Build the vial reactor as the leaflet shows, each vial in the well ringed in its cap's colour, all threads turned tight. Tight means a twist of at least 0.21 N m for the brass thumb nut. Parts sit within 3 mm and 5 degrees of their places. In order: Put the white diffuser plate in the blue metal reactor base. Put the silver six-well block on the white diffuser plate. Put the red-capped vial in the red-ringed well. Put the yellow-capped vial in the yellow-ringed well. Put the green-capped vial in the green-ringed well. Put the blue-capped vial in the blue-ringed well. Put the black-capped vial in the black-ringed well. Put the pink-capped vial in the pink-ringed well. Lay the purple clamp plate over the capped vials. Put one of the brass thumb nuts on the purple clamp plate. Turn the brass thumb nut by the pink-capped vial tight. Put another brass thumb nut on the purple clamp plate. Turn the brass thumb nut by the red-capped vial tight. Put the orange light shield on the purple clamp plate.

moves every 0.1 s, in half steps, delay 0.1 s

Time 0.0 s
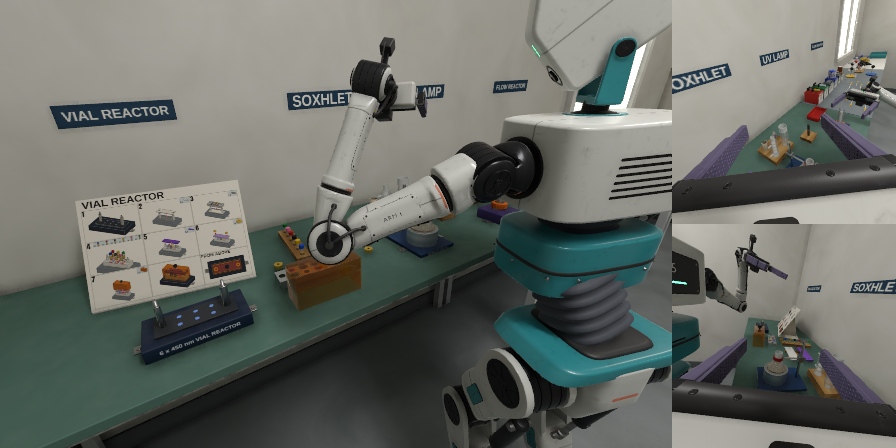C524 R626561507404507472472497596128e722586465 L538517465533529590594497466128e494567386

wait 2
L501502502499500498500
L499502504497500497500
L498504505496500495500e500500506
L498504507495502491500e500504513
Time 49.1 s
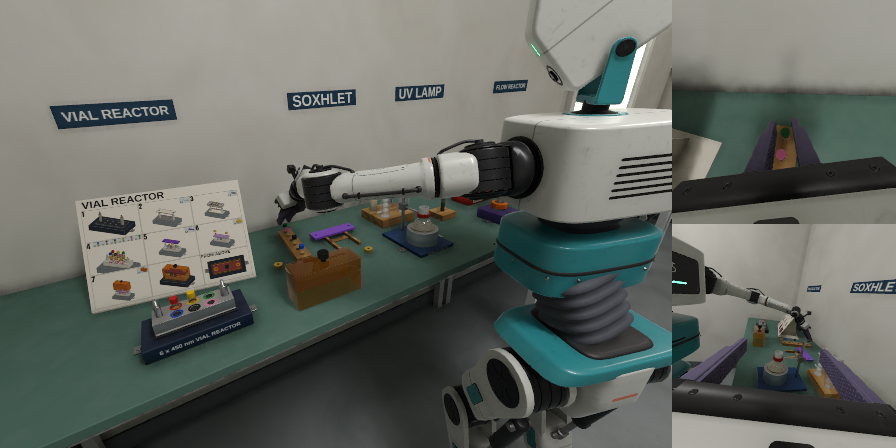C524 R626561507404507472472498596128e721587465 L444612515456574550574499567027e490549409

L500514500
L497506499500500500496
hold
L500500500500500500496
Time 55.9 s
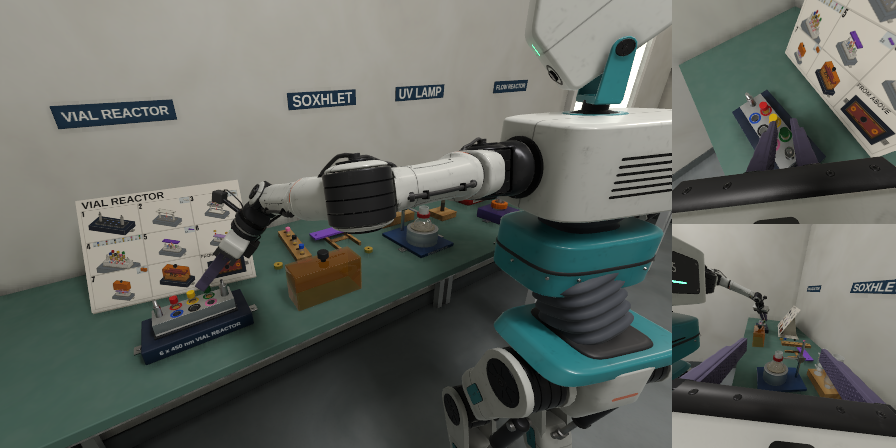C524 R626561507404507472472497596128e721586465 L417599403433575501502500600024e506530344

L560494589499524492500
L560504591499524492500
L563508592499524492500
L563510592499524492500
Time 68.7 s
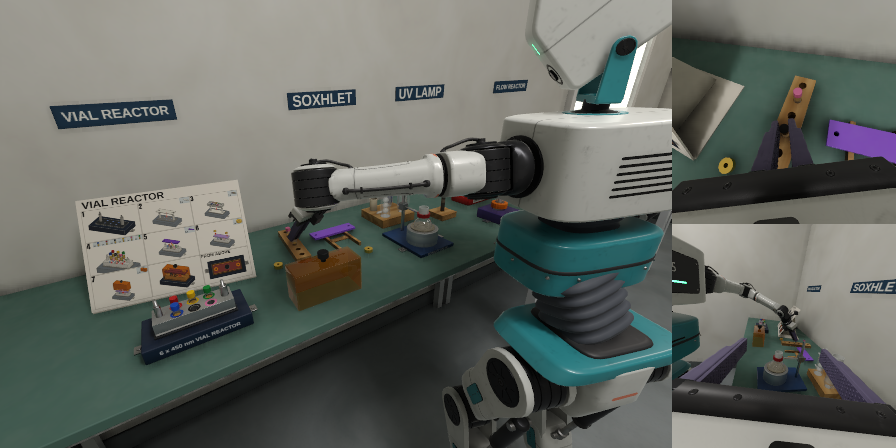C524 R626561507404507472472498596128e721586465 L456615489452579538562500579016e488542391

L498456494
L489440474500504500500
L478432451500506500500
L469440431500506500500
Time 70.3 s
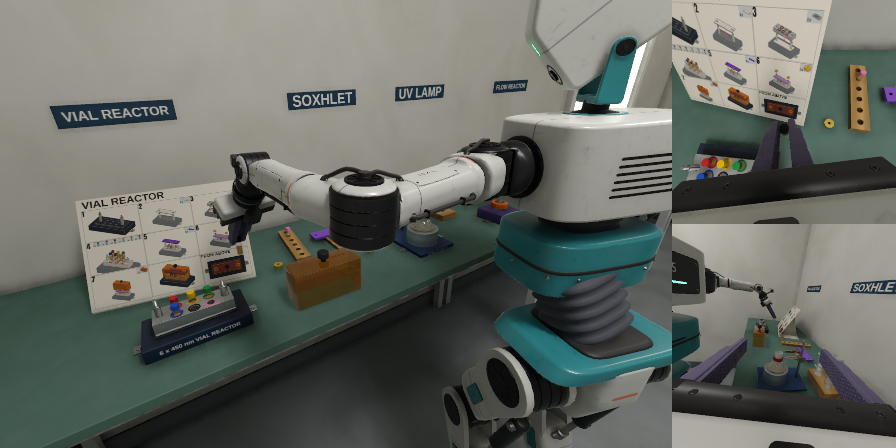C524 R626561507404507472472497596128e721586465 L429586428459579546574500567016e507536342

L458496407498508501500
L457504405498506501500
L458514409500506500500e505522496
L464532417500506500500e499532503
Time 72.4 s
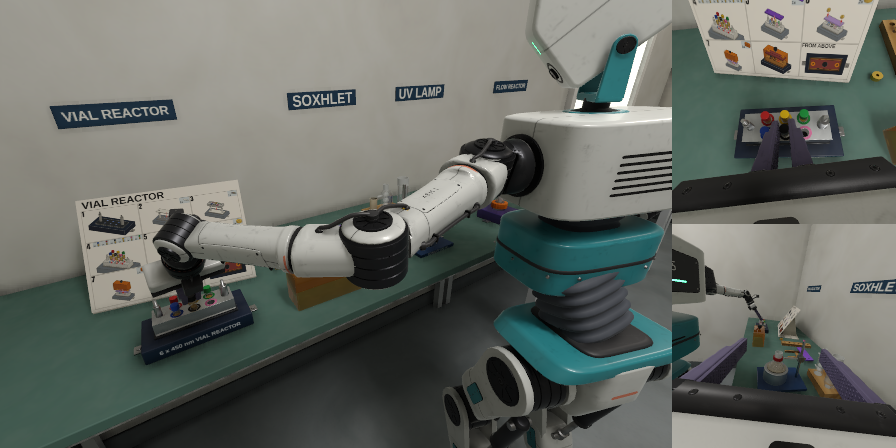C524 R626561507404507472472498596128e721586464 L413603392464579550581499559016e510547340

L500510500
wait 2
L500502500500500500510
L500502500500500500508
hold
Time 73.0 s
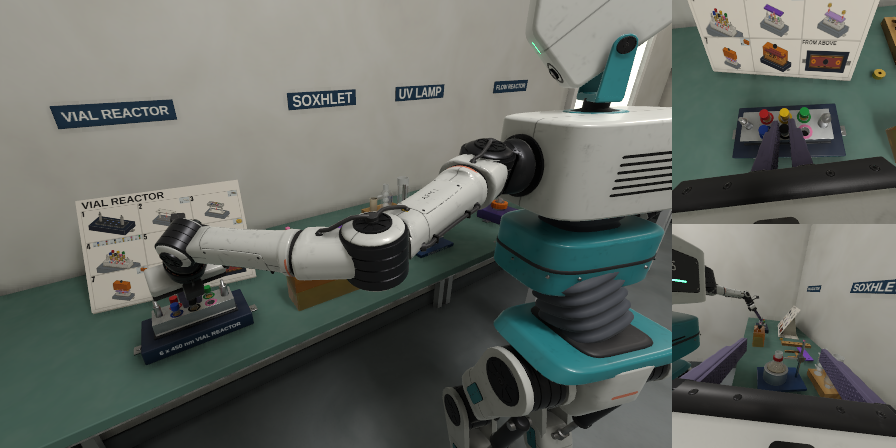C524 R626561507404507472472498596128e721586464 L413605392464579550581500559016e510548340

hold
L500500500
hold
L500488500
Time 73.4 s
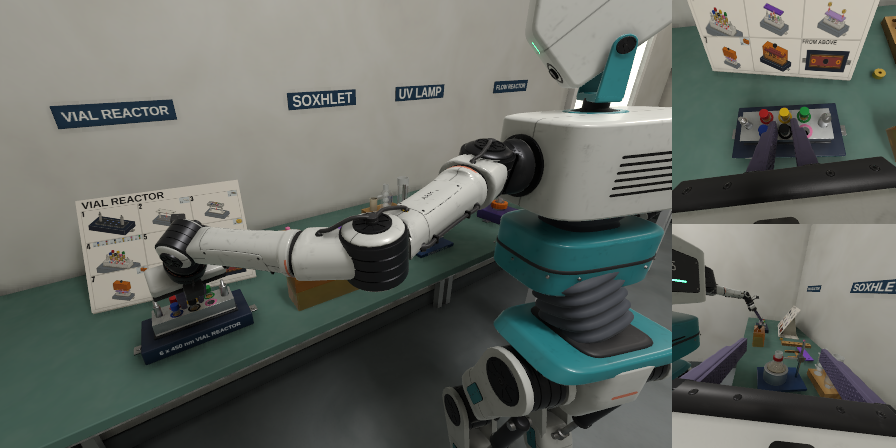C524 R626561507404507472472498596128e721586464 L413605392464579550581499559024e510548340

L500468500
L507456521
L518458555500498500500e502482495
L525468582500498500503e494486502
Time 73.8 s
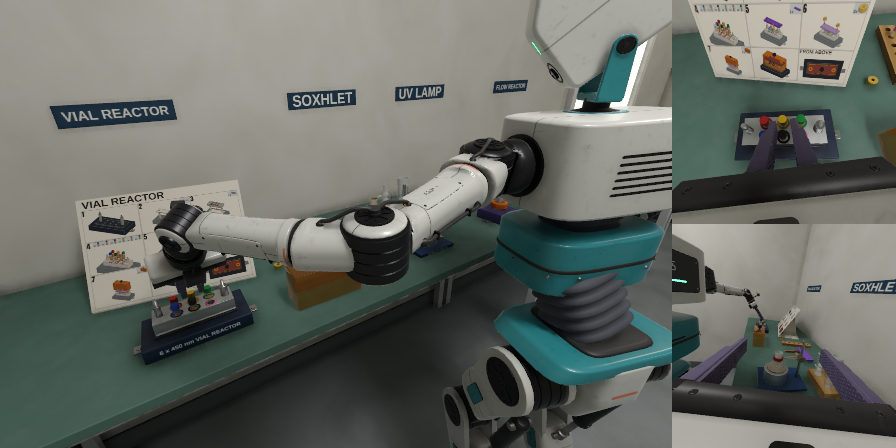C524 R626561507404507472472497596128e721586464 L414598396464579550581500559024e510545339

L528480594500498500500
L529486598500498500500
L531490597500498500500
L531492597502498499500e477486525
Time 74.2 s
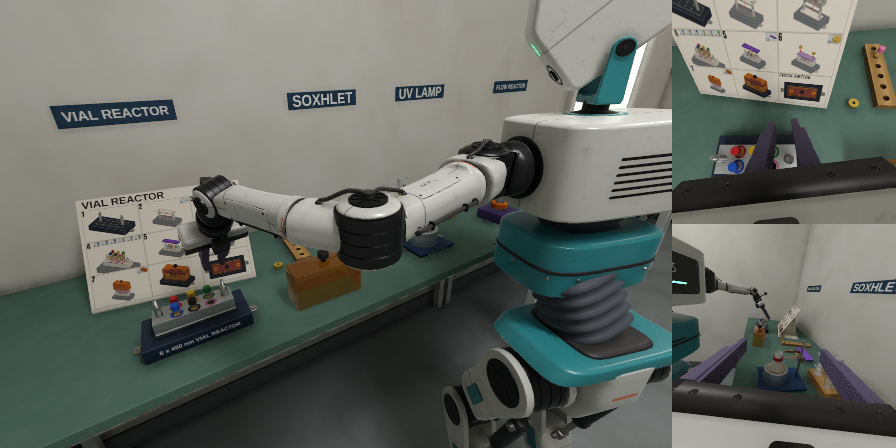C524 R626561507404507472472497596128e721586465 L421594416463579549580500560027e508541341

L531494597502498499500e477492530
L531494597501498502500e472490535
L531496597500498500500e471490542
L531496597500498500500e468494548
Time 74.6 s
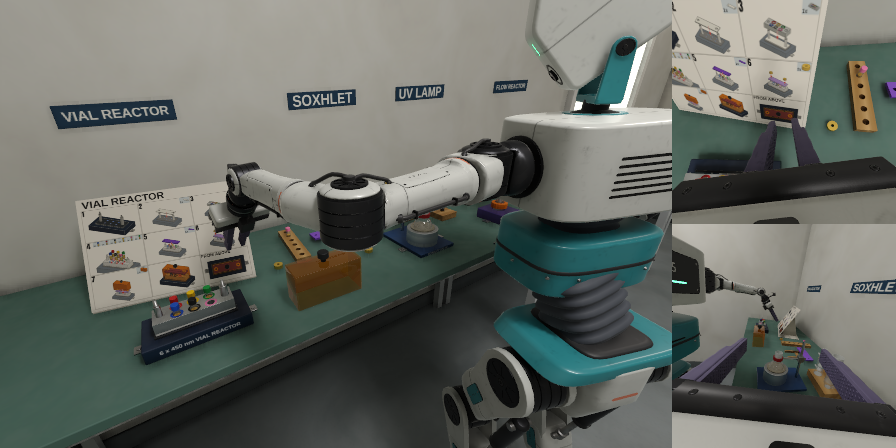C524 R626561507404507472472497596128e721586465 L428592438462579548579500562027e503538347

L529496598500498500500e470498551
L528498596500496500500
L531500597
L531502597
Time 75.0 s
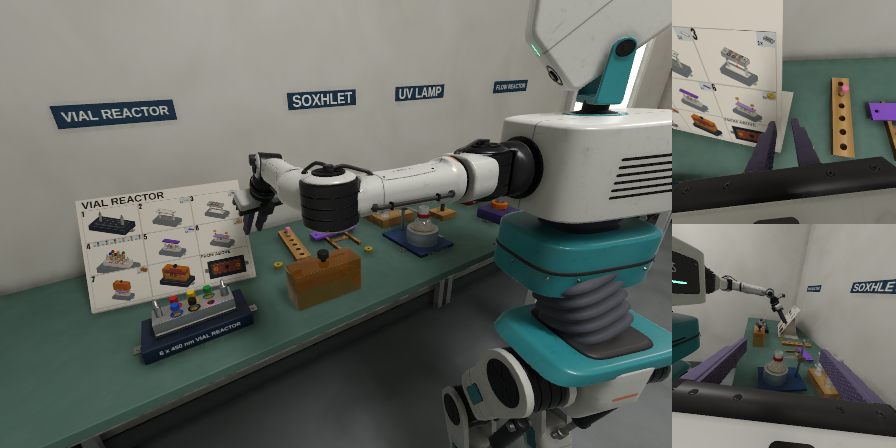C524 R626561507404507472472498596128e721587465 L434592460461579547577500564027e496537359

L530504595502498499500
L531506597
L531512597501498502500
L530518595501496502500
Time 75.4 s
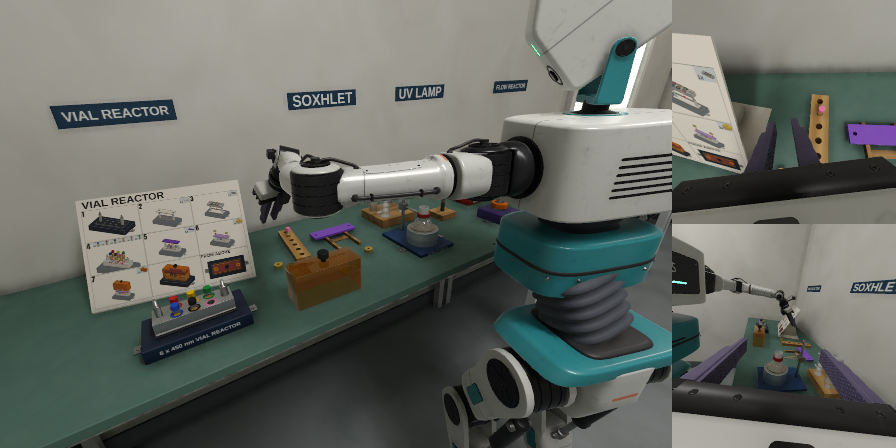C524 R626561507404507472472497596128e721587465 L441593481461579547576499564027e490537376

L528524594
L527534586500498500500
L524548572
L516552551e503506554
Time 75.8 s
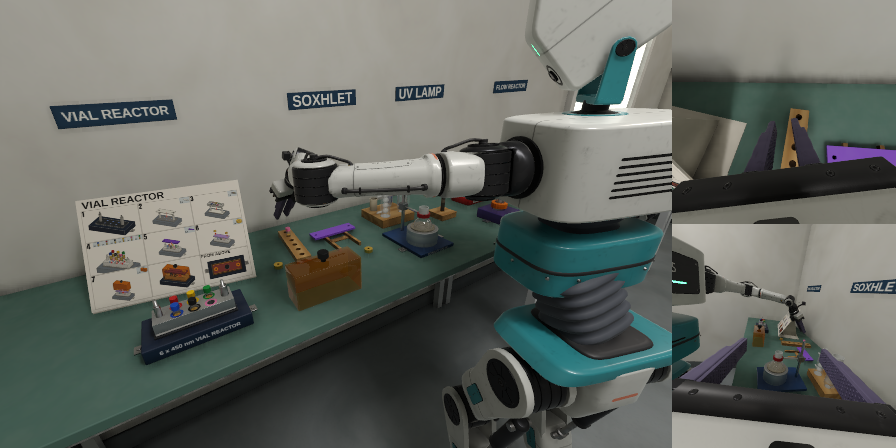C524 R626561507404507472472498596128e721587465 L447600501460579546575500566027e488540395

L507546525501498502500e503506533
L501530508
L500516500
hold
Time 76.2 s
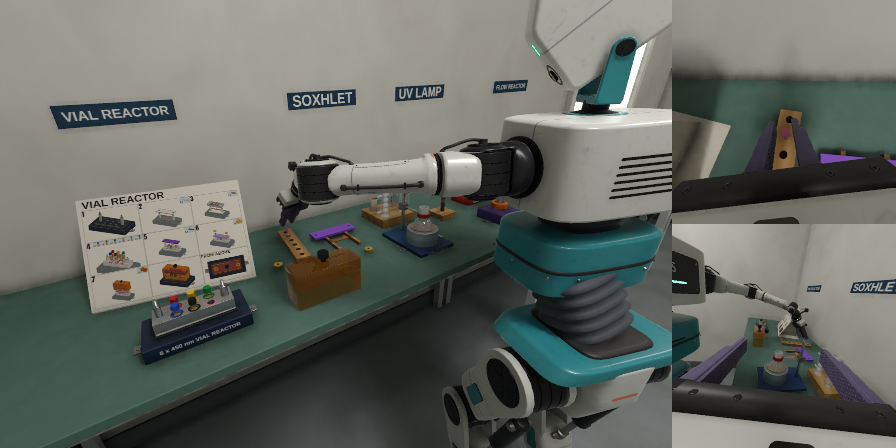C524 R626561507404507472472498596128e721586465 L449609507459579545574500567027e489542403

hold
hold
L500510500
L500520500
L500526500
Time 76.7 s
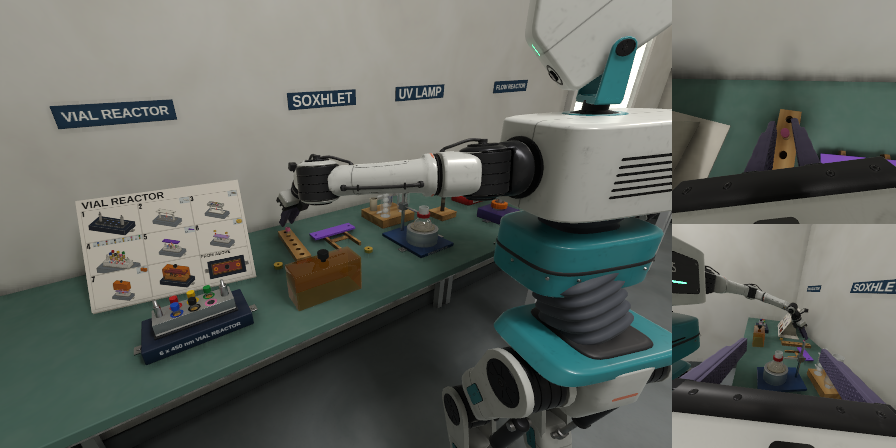C524 R626561507404507472472498596128e721587465 L449609507459579546574500567027e489542403

L499526498499500498496
L500520500
L500512500500500500496
hold
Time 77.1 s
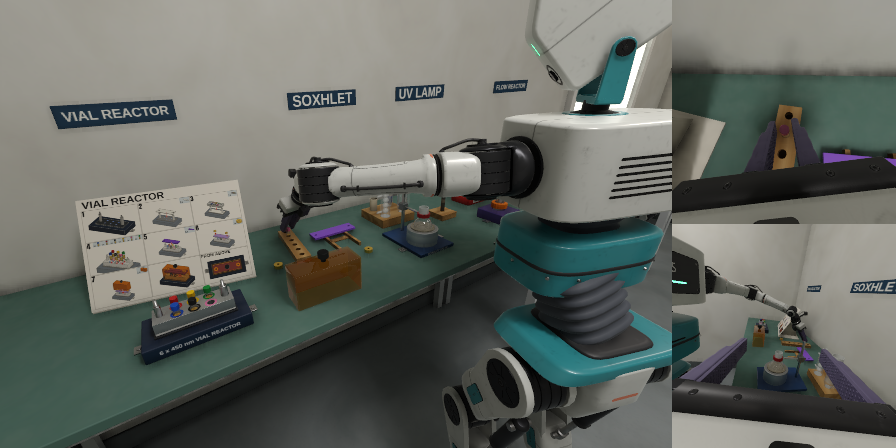C524 R626561507404507472472498596128e721587465 L449615507459579546574500567027e489544404

L499500498500500500496
hold
L500500500500500500496
hold
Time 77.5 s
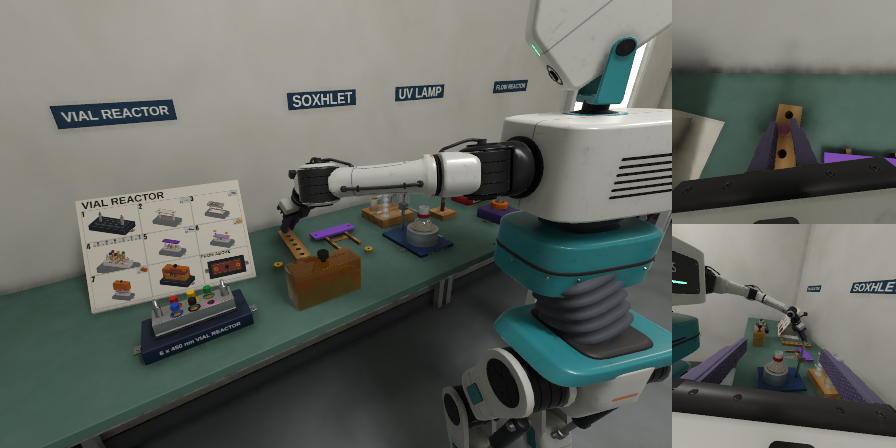C524 R626561507404507472472498596128e721587465 L449615506459579546574500567023e489544404

L500500500500500500496
L500500500
L500500500500500500496
hold
L500500500500500500496
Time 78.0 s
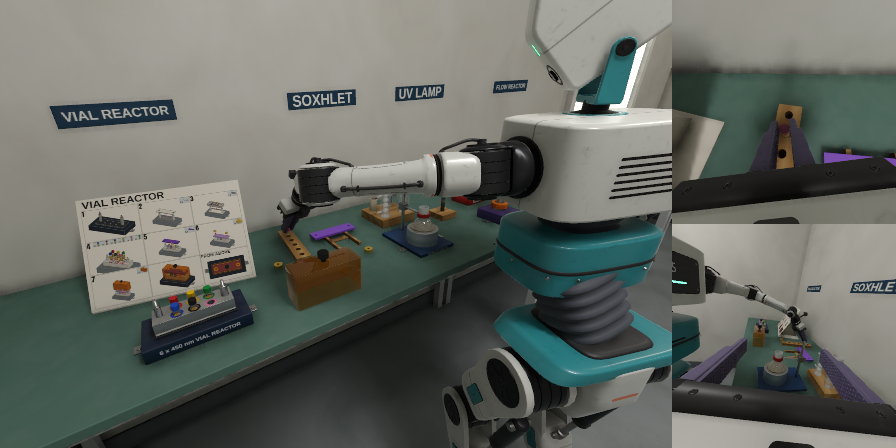C524 R626561507404507472472498596128e721587465 L449615507459579546574500567017e489544404

hold
L500500500500500500496
hold
L500500500500500500505
hold
L500488500
L500468500
L495452481
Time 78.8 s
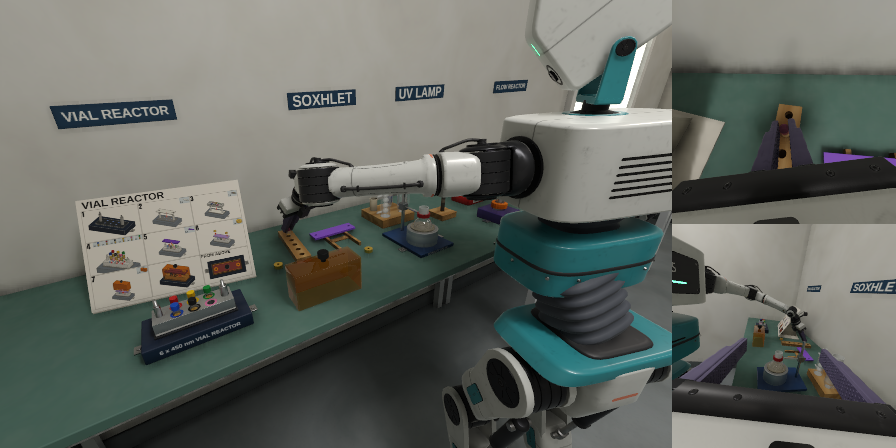C524 R626561507404507472472498596128e721587465 L449614507459579546574500567016e489543404

L488444449
L480448422
L479454412
L478460410
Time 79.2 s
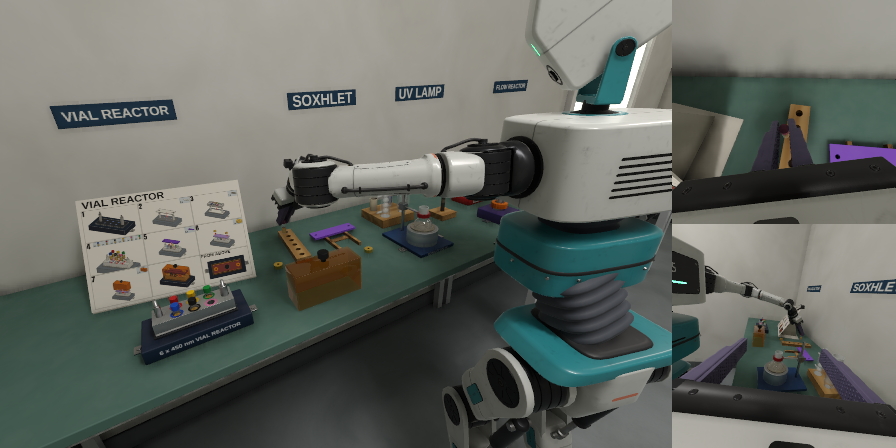C524 R626561507404507472472498596128e721587465 L446603496459579546574500567016e488540392

L475464407
L474466405
L477466406e519496419
L477466406
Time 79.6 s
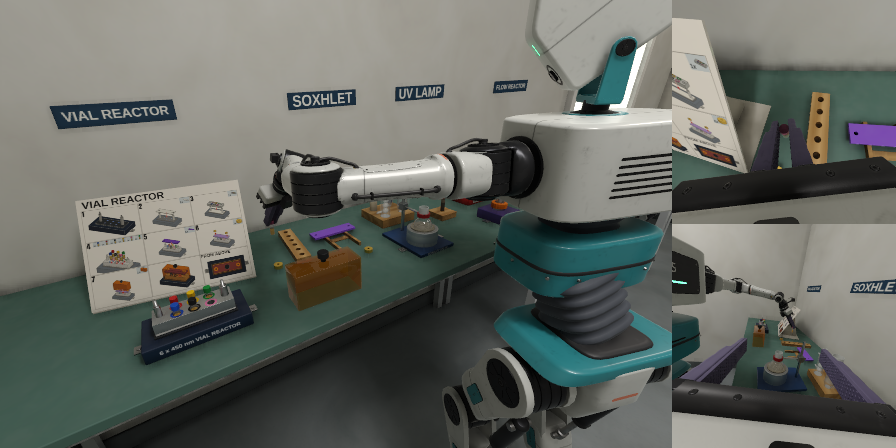C524 R626561507404507472472498596128e721587465 L441595476459579546574500567016e490537373

L477468406
L476470404
L474470405e533502437
L474472405e535506443
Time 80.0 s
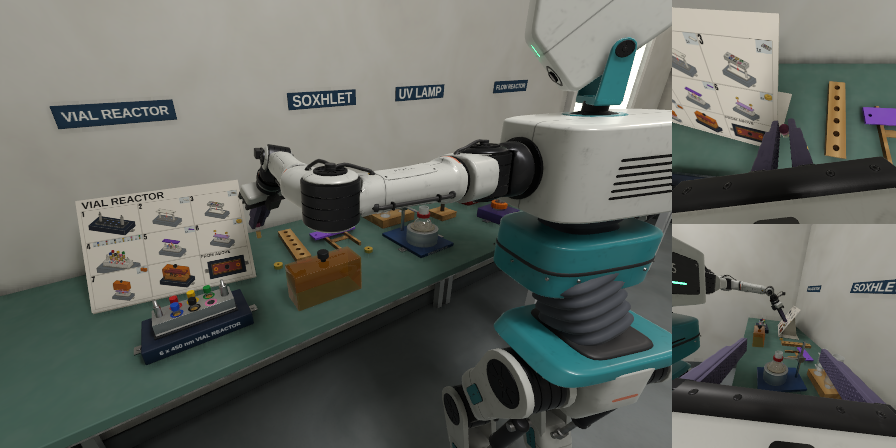C524 R626561507404507472472498596128e721587465 L436587455459579546574500567016e497536356

L474476403e536504447
L475478401e535506451
L475480403e533508456
L475488401e531508463
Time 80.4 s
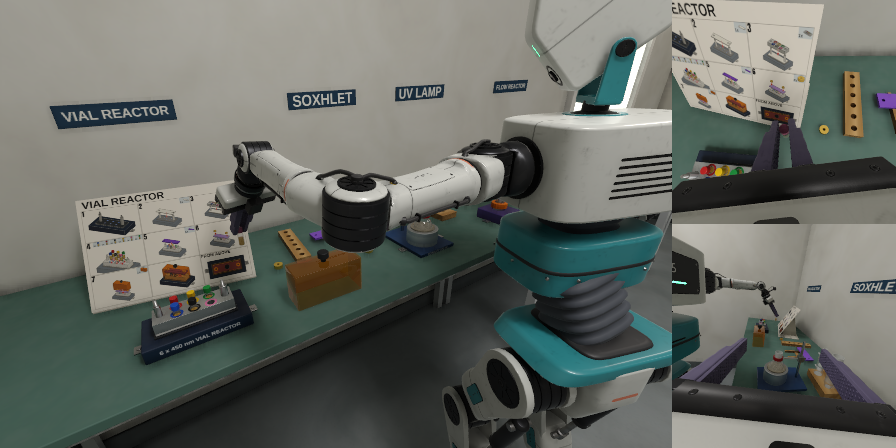C524 R626561507404507472472498596128e721587465 L430581433459579546574500567016e505537344

L475496401e532506465
L474506403e531512469
L474522405e527518475
L479544418e521522482
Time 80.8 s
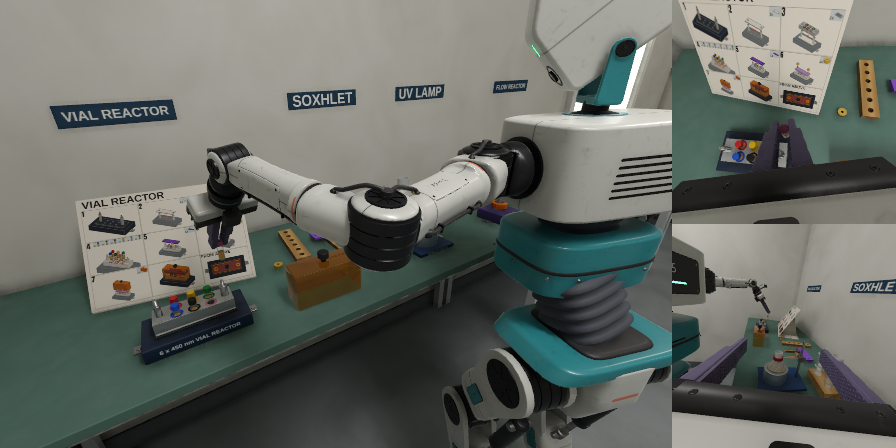C524 R626561507404507472472498596128e721587465 L425580411459579546574500567016e512540336

L485564440e517526488
L489568464
L496556484
L501536496
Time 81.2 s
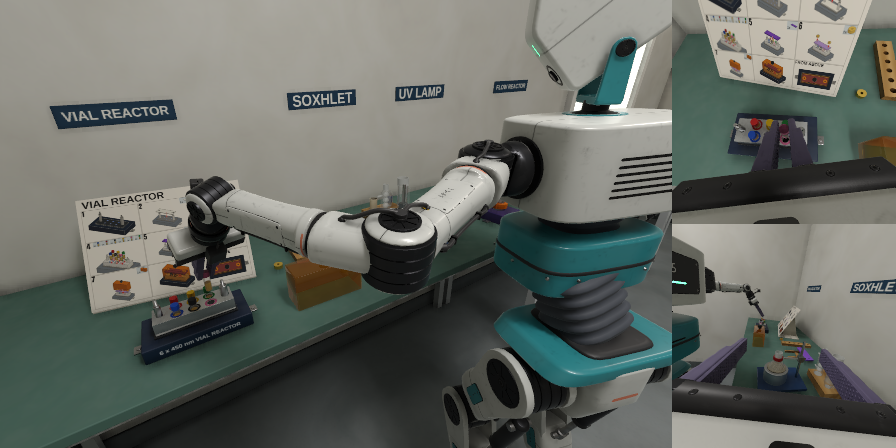C524 R626561507404507472472498596128e721587465 L421592397459579546575500567016e516545334

hold
L500502500
hold
hold
L500500500
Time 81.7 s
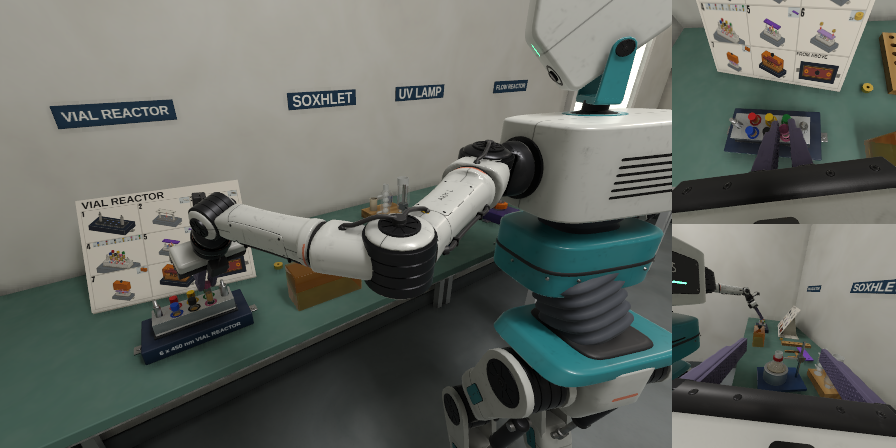C524 R626561507404507472472498596128e721587465 L421597397459579546574500567016e516546333

L497502499
L497506499
L500510500
L501512502
L500514500
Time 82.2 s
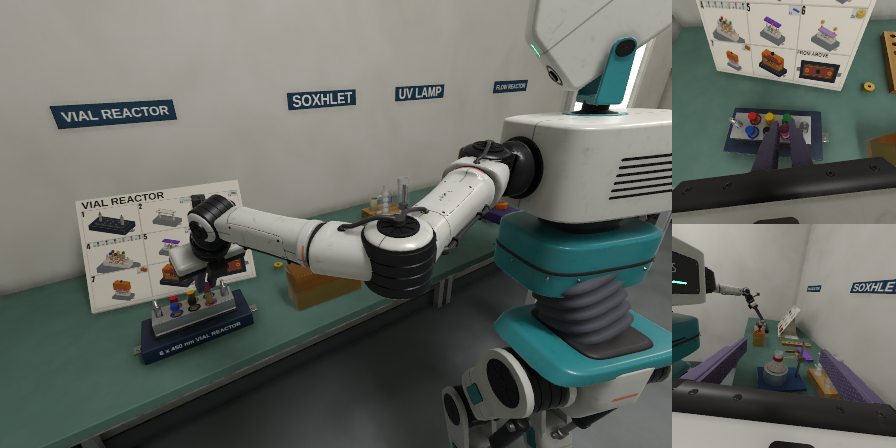C524 R626561507404507472472498596128e721587465 L421598397459579546574500567016e516546334

L500520500
L500524500
L500522500
L500516500
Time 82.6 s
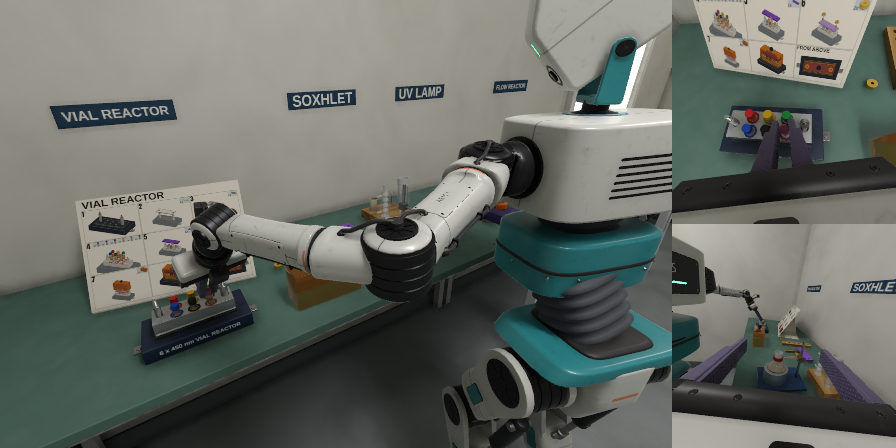C524 R626561507404507472472498596128e721587465 L421603397459579546574500567016e516548334

L500508500
hold
hold
hold
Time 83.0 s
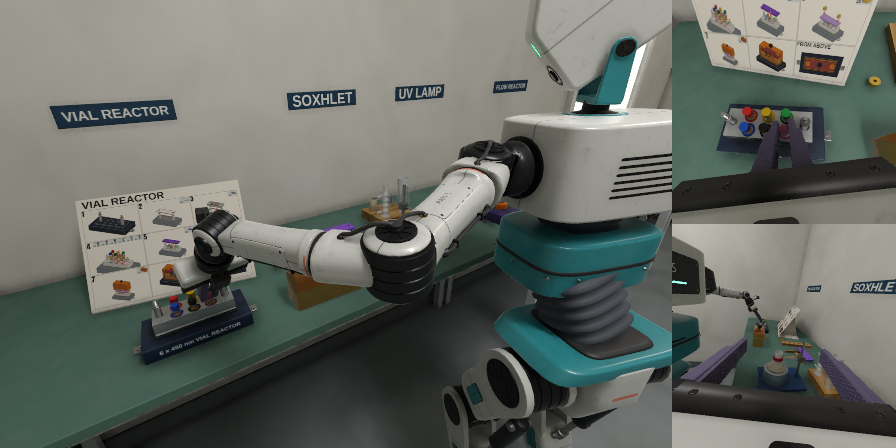C524 R626561507404507472472498596128e721587465 L421605397459579546574500567016e516548334

L500502500500500500510
L500502500500500500508
hold
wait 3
L500496500
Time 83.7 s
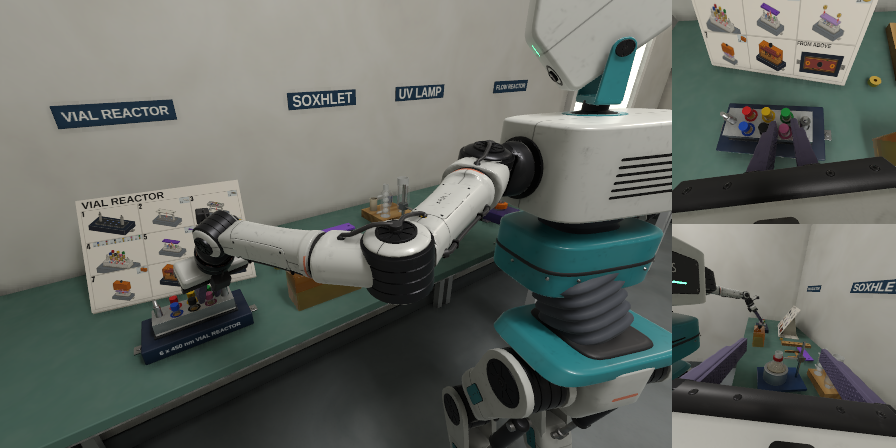C524 R626561507404507472472498596128e721587465 L421605397459579546574500567024e516548334

L500476500e500500500
L503454503500496500500
L513442525500486500500
L527440550500478500540
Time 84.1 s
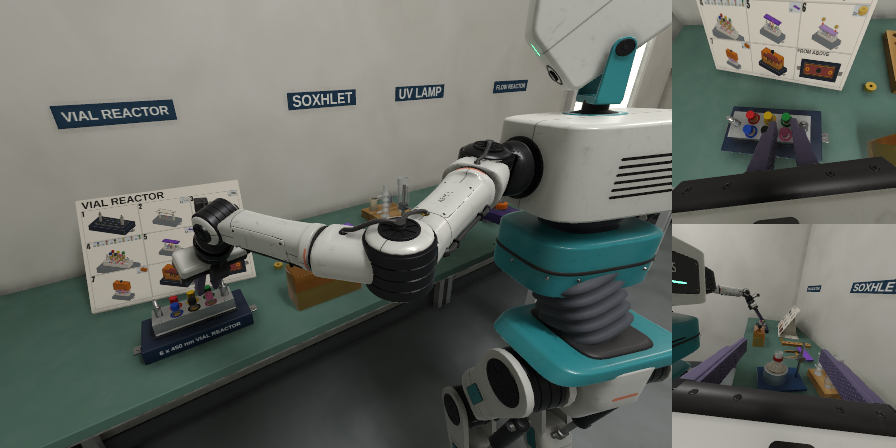C524 R626561507404507472472497596128e721586465 L421598397458579544572500569024e517547333

L538458571500474500500e492458503
L545484584499472498500e481470513
L550502590499470498500e469480526
L550510590500470500500e459488538
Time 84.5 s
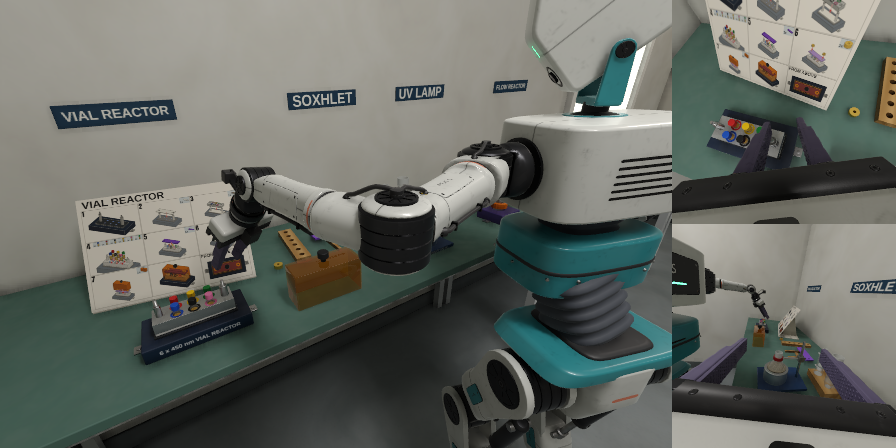C524 R626561507404507472472498596128e721587465 L430591414450580534557501582056e515539334

L549516589502470499500e453494547
L550518586502470499500e444500563
L551518588501470497500
L549516589501470497500
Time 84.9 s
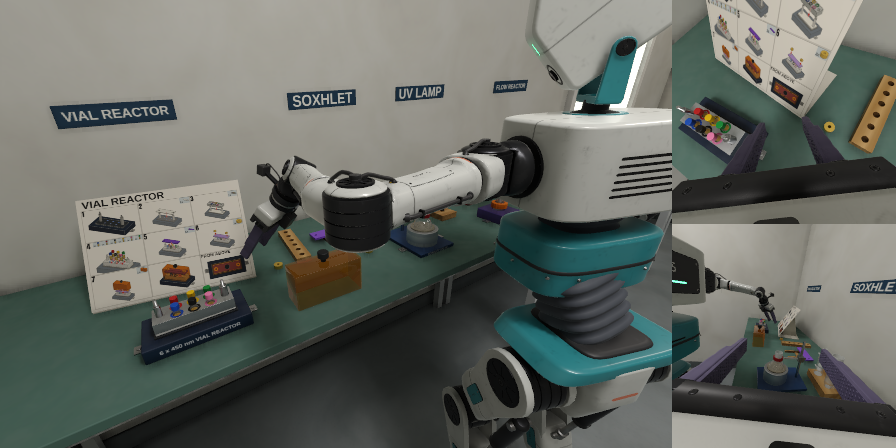C524 R626561507404507472472497596128e721586465 L441594434444579523537500593064e505537345

L550518586499472498500
L553518587500472500500
L553518587502470499500
L551518588501470497500
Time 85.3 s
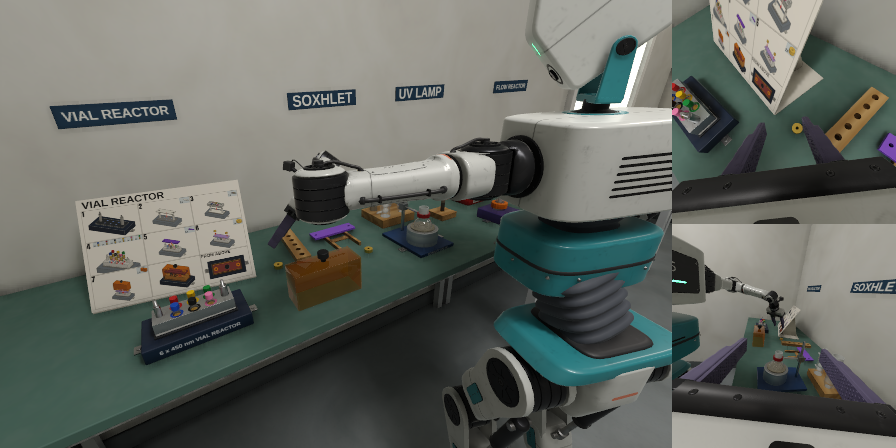C524 R626561507404507472472498596128e721586465 L453598453440580510516500599064e492537368

L551516588499472498500
L553516587500472500500
L553518587500472500500
L553520589500472500500
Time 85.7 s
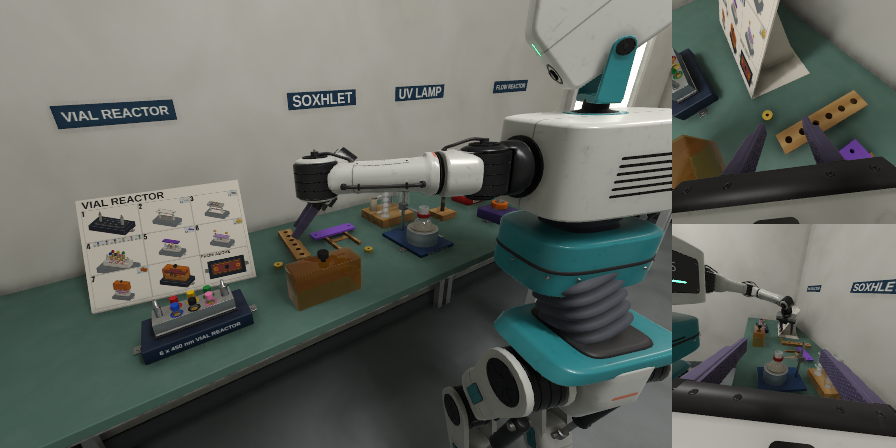C524 R626561507404507472472498596128e721586465 L464602472440580496494500600064e488539398

L555520588502472499500
L555520588502472499500
L553522589502474499500e560508619
L553524587502474499500e572512612
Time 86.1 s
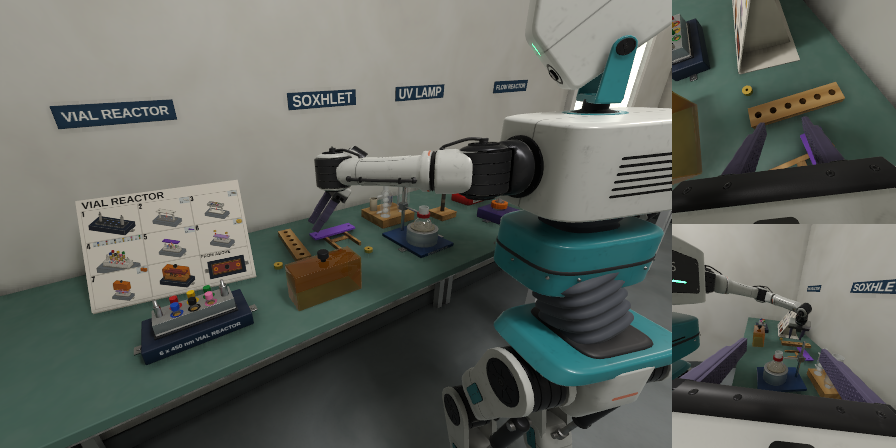C524 R626561507404507472472497596128e721586465 L476607492443581483471500596064e496543427

L549522582502474499500e585520605
L546526575500476500500e596516595
L535530555503482501500e582514573
L519526536503490501500e559514545
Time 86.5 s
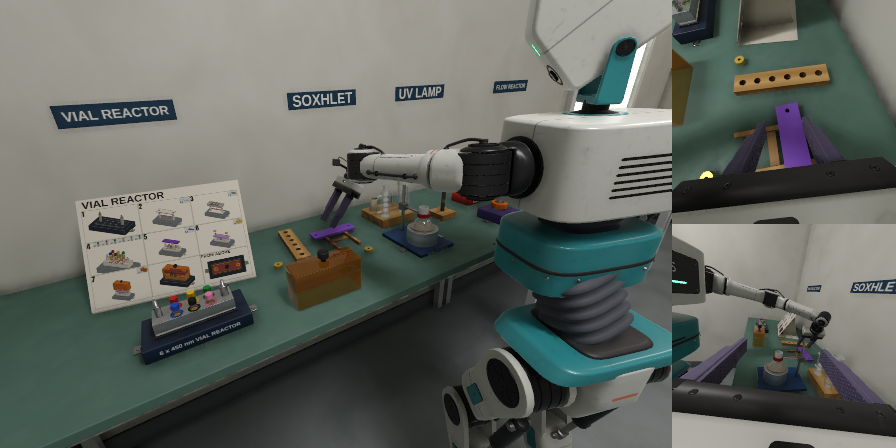C524 R626561507404507472472498596128e721587465 L487612509448581472453501588064e515546451

L505518515502496499500e531514521
L502506506e508508505
hold
L498500501
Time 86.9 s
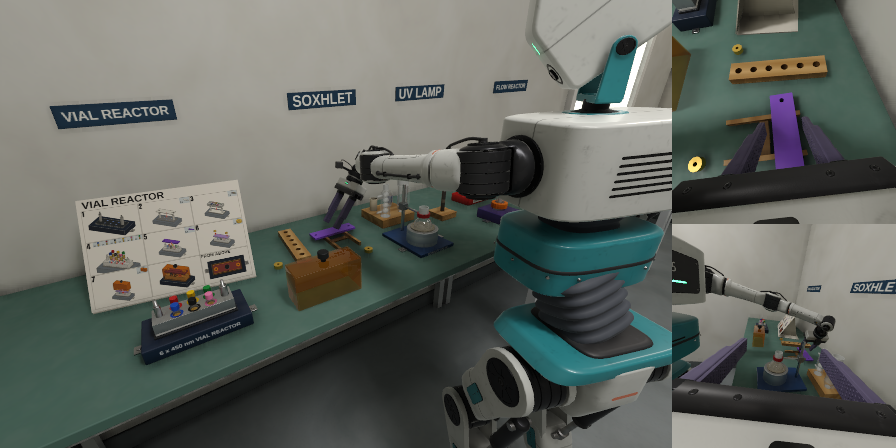C524 R626561507404507472472497596128e721586465 L489615512449581471450500587064e524549457

L498502501
L497510499
L497520499
L497524499
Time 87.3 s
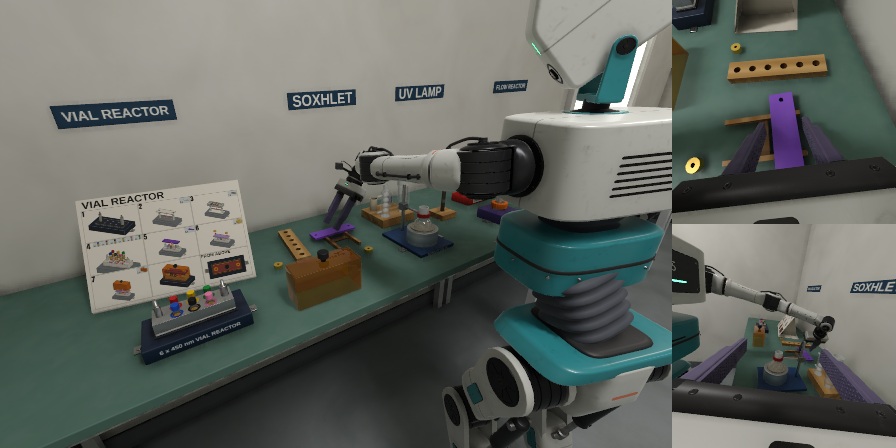C524 R626561507404507472472498596128e721586464 L488617512449581471450500587064e524549457

L498522501500500500460
L500516500500500500460
L501510502501500502460
hold
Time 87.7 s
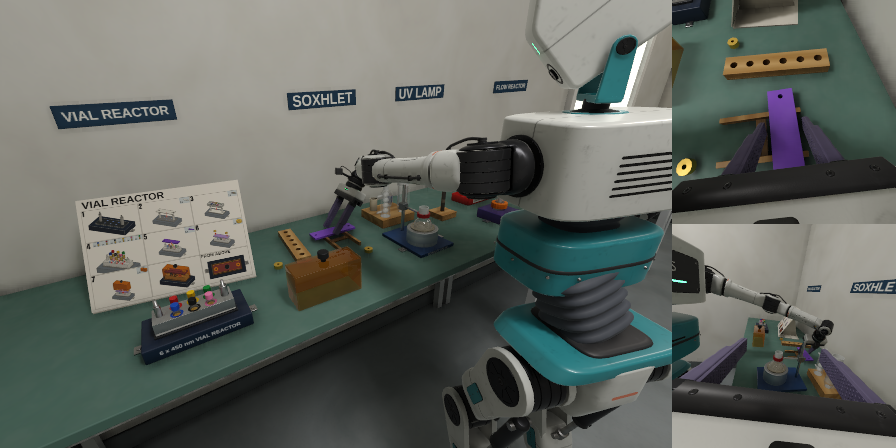C524 R626561507404507472472498596128e721586465 L488621512449581471450500587064e525552458

L500502500500500500460
L500500500500500500490
L500500500500500500490
L500500500500500500490
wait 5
L495482491
L486466479
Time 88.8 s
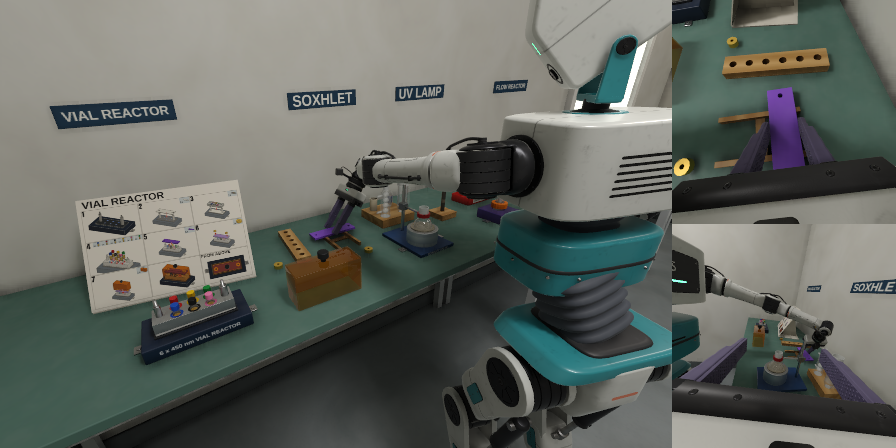C524 R626561507404507472472498596128e721586465 L488621512449581471450499587050e525552458

L468460454
L455462429
L446466415
L445470412
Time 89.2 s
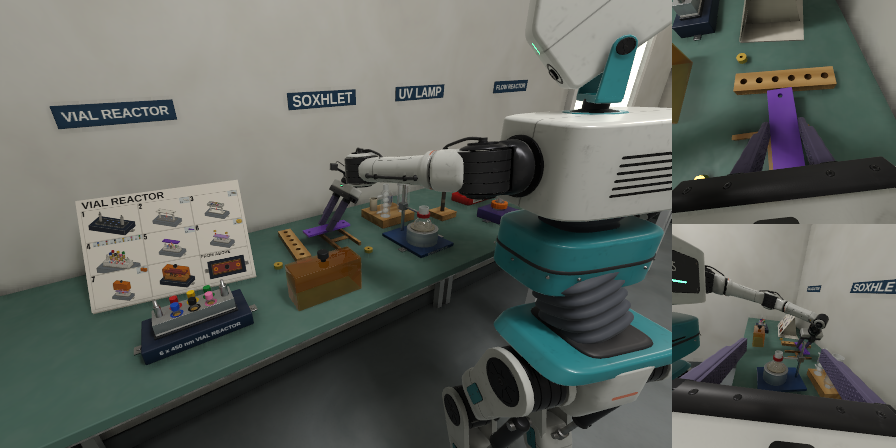C524 R626561507404507472472498596128e721586465 L482614502448581472451499587050e511548447

L445474412497498499500
L443478414
L443478414
L443478412
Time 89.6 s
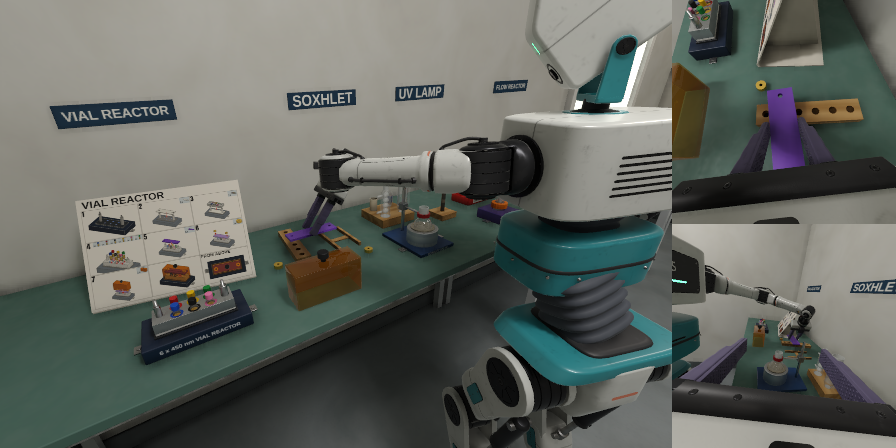C524 R626561507404507472472498596128e721586465 L469608483449581471450499587050e497544428

L443480412
L443482414
L443480414
L443480414
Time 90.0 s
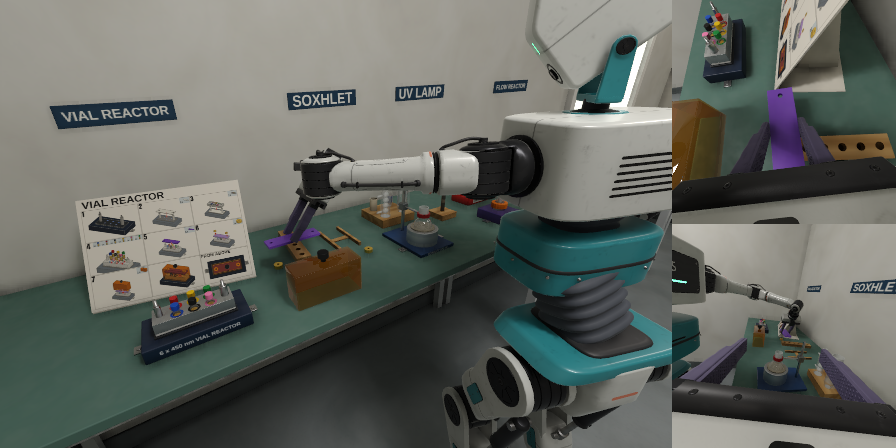C524 R626561507404507472472498596128e721586465 L457604464449581471450499587050e490542409

L443482414
L443482414
L445482412
L445482412
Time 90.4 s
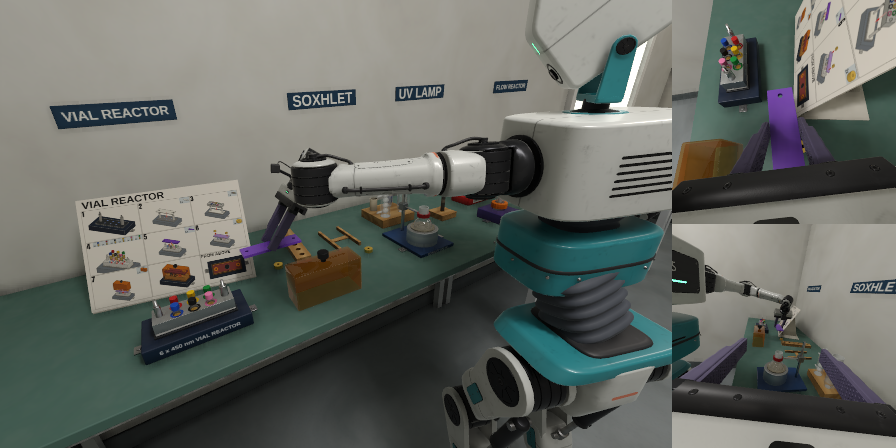C524 R626561507404507472472498596128e721586465 L444600445449581471450500587050e488539390

L443482414e510496428
L443480414e512498434
L443480414e514498440
L443482414e515498441
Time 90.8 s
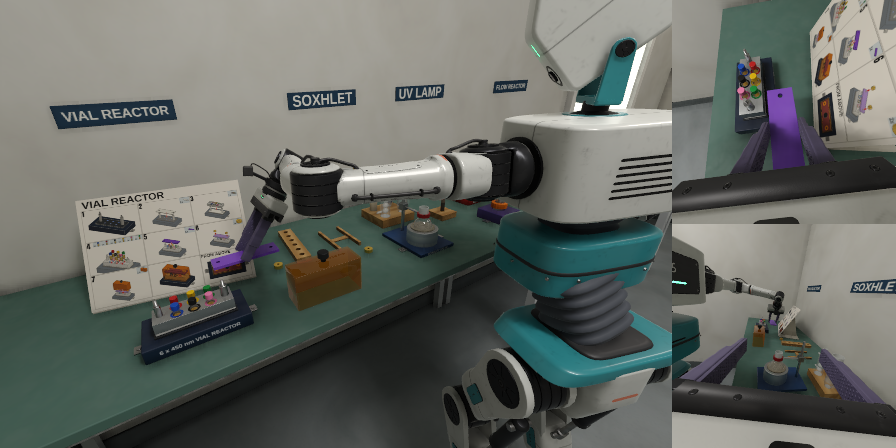C524 R626561507404507472472498596128e721587465 L431596425449581471450500587050e490537374

L443484412e518500449
L443486412
L446492415
L451498424
